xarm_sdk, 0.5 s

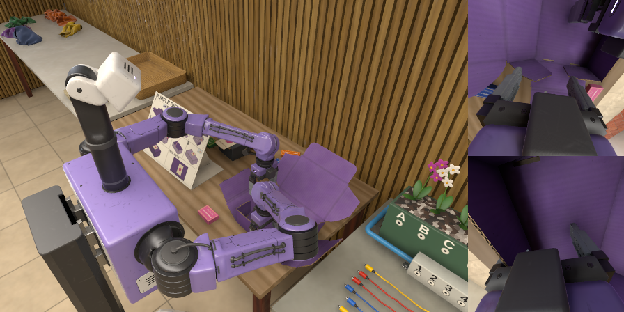R 482 -67 14, 2 0 -100, 100 4 2, 94. L 569 52 102, -5 0 -100, -100 -5 5, 94. Base. Camera -69 -674 1043, 45 64 -63, 80 -59 -3
right.set_servo_cartesian([482.1, -66.8, 13.6, 178.6, 0.0, 92.4])
right.set_gripper_position(846)
left.set_servo_cartesian([568.8, 52.2, 101.9, 177.2, 0.1, -87.2])
left.set_gripper_position(850)
base.move(0.0, 0.0, 0.0)

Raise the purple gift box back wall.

right.set_servo_cartesian([482.5, -66.9, 6.7, 180.2, 0.0, 92.6])
left.set_servo_cartesian([532.3, 48.0, 97.8, 176.0, 0.1, -87.2])
base.move(-0.1, 0.0, 0.0)
